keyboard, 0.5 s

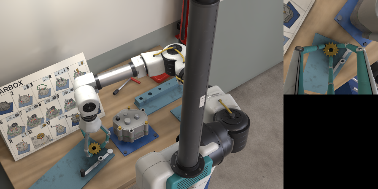R -184 1322 917, 0 100 0, 71 0 -71, 51, tips 0 -31 199, 28 17 200, -27 16 200. Base. Camera 1342, 1 74 68, 100 -1 0

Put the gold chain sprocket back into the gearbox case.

> d39 r105 w20 x15
